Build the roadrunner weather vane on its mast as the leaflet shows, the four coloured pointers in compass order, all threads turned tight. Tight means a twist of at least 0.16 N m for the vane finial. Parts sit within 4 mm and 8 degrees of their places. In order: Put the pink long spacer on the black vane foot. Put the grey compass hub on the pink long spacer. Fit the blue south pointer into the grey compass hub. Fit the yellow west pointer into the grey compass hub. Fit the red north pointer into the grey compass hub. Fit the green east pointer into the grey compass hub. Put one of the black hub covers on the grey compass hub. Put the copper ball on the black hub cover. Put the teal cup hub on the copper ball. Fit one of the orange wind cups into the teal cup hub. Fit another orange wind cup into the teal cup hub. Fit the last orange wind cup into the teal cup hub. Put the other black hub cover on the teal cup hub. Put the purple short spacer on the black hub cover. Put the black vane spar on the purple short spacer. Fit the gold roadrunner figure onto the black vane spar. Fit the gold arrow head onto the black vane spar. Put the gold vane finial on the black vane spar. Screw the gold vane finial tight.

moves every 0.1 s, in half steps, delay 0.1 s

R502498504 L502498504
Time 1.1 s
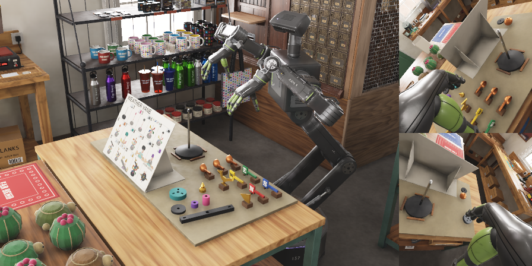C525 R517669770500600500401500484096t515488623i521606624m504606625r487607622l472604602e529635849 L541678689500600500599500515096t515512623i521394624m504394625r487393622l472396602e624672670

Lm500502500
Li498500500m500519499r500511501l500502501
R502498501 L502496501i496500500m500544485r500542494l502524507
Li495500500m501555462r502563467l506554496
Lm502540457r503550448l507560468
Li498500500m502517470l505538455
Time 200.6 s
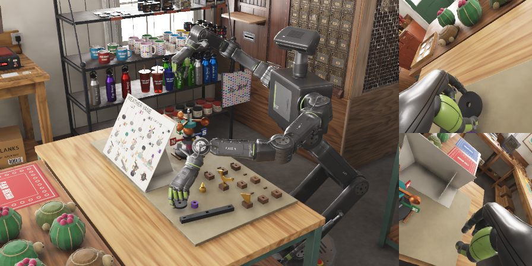C525 R474672783500600500412500453008t515530624i515563626m507543575r490540566l479539559e536657851 L477737614499600499567502574031t515485624i515424625m506455563r490458556l478458551e572691628

L551396546500518500500
L555390550500518500500e537458472
L553390554501520499500e530456479
L551392557501522499500e524458485
L545396568501524499500e513462493
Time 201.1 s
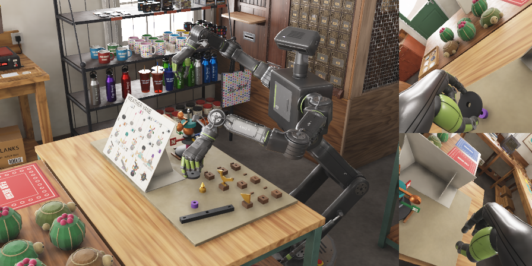C525 R474672783500600500412500453008t515530624i515563626m507543575r490540566l479539559e536657851 L490710626499600498578502562031t515485624i515424625m506455563r490458556l478458551e582682620

L539402579501528499500e499460501
L528412594501532499500
L519426608500538500500
L505444619500540500500
L494460622500542500500
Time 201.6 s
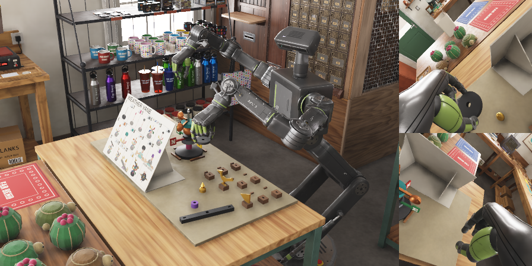C525 R474672783500600500412500453008t515530624i515563626m507543575r490540566l479539559e536657851 L499687648498600499592502538031t515485624i515424625m506455563r490458556l478458551e581672621

L482476624501544501500
L477488627501544501500e443490545
L472496626501542499500e443488551
L472496626500542500500
L472498626501542501500
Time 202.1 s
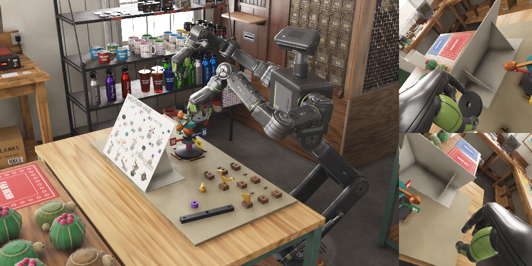C525 R474672783500600500412500453008t515530624i515563626m507543575r490540566l479539559e536657851 L494681682498600499600502499031t515485624i515424625m506455563r490458556l478458551e567668632

L472496623501542501500
L472498620501542501500
L474500613501540501500
L478508597501532501500
L485514576501526501500
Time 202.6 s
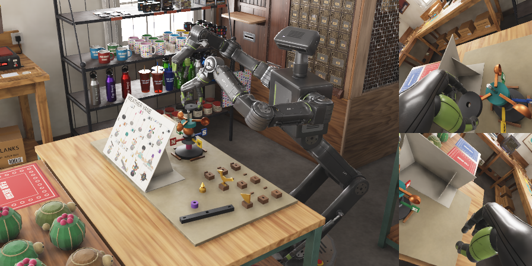C525 R474672784500600500412500453008t515530624i515563626m507543575r490540566l479539559e536657851 L486681716498600500592502461031t515485624i515424625m506455563r490458556l478458551e552668652

L493520547501516501500
L496520521501508501500e494508511
L500512506
hold
hold
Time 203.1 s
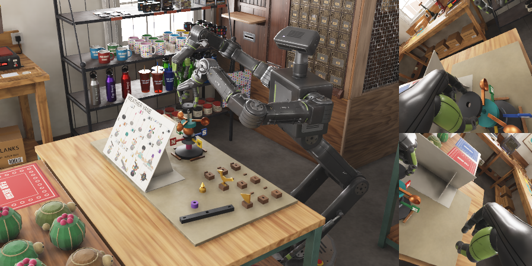C525 R474672783500600500412500453008t515530624i515563626m507543575r490540566l479539559e536657851 L484686728498600501586502449031t515485624i515424625m506455563r490458556l478458551e548670659

L503498497
hold
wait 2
L504498496
hold
hold
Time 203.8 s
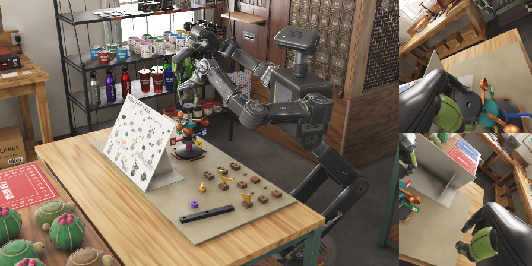C525 R474672783500600500412500453008t515530624i515563626m507543575r490540566l479539559e536657851 L484686728498600501586503449031t515485624i515424625m506455563r490458556l478458551e548670659

hold
L503500497
L503504497
L503508497
L503508497
L503508497
L503508500
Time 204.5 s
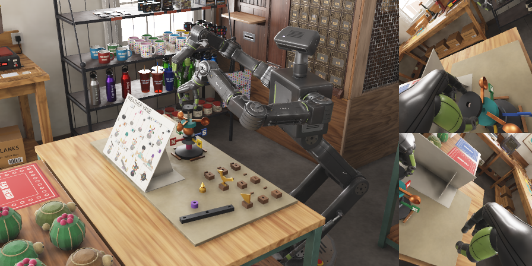C525 R474672783500600500412500453008t515530624i515563626m507543575r490540566l479539559e536657851 L484688727498600501586503449031t515485624i515424625m506455563r490458556l478458551e548671658

L503508500
L503508500
L504504499
L504500499
hold
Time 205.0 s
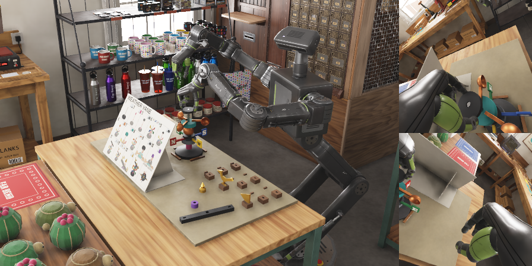C525 R474672783500600500412500453008t515530624i515563626m507543575r490540566l479539559e536657851 L484691727498600501586502449031t515485624i515424625m506455563r490458556l478458551e548673658

hold
L500506497511500494500
L500518494523500486500
L499532490531502480500
L499540490534502480500
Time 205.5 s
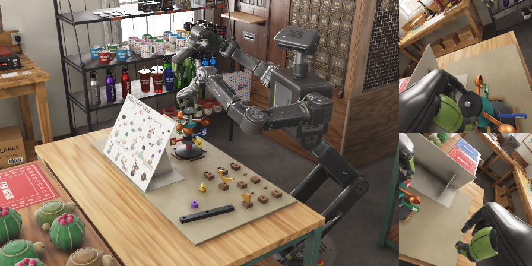C525 R474672784500600500412500453008t515530624i515563626m507543575r490540566l479539559e536657851 L484694727505599512586502449031t515485624i515424625m506455563r490458556l478458551e549676656

L500538494523500489500
L503532497t499490499i501510498
L504518499501500499500t499497500i500503500
Lt500501500i500499500
Lt500503500i500497500
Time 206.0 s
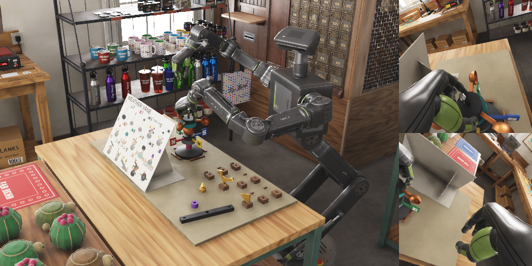C525 R474672784500600500412500453008t515530624i515563626m507543575r490540566l479539559e536657851 L484701727512596525586502449032t515486624i515423625m506455563r490458556l478458551e550686654

L501498499t500505500i500495500
Lt500508500i500491500m500501505r500500503l500501504
Lt500505500i500493500m500502507r500501504l500501503
Lt500502500i500497500m500501508r500502507l501502505
Lm500500506r500500504l500500503
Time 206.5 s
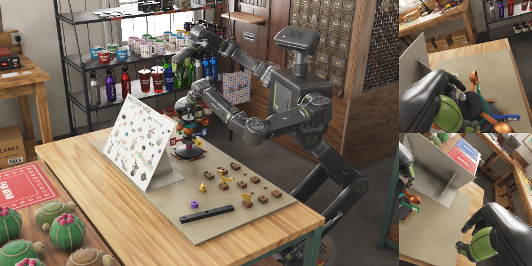C525 R474672783500600500412500453008t515530624i515563626m507543575r490540566l479539559e536657851 L483702727513596525586502449043t515493624i515414626m506457568r490458559l478459554e550686654

Lm500499504r500500504l500499503
Ll500500502
Lm500500501r500500502
Lm500500501r500500502
L503496497t500494500i500505500r500501502l501501502
L500480494t500499500i500501500
L500462489t500494500i501505500m500500499r500500499l501500500
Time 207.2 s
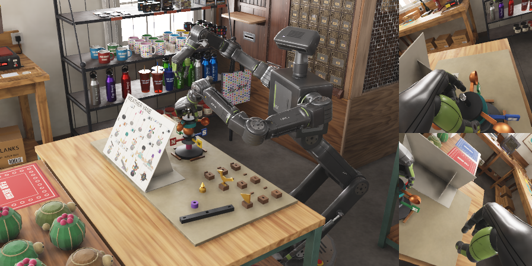C525 R474672783500600500412500453008t515530624i515563626m507543575r490540566l479539559e536657851 L484701727513596525586502449041t515492624i515415626m506456574r490459566l478460558e550686654

L509456475500496500500i500505500m499500500r501500500l501500500
L520462455500492500500m500500501r501500500
L536474422501488499500t500497500i500505500m500500501r500500501l500500501
L547488394503484497500t500497500e554504418
L554496379504480499500t500496500
